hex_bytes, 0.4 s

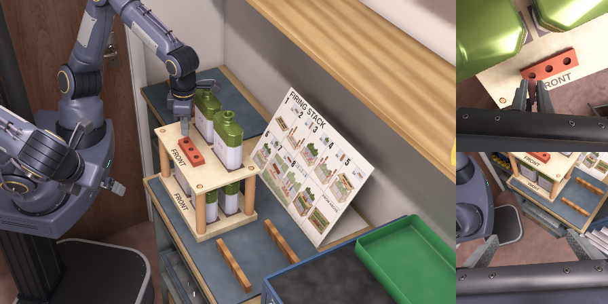R -275 861 846, 21 84 50, 93 0 -38, 110. L -109 1013 1214, 0 100 0, -4 0 -100, 13. Base. Camera 1300, 1 67 74, 100 -1 0

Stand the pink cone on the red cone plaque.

8047FE8018008008000007FF80F85C800800800E42800800800
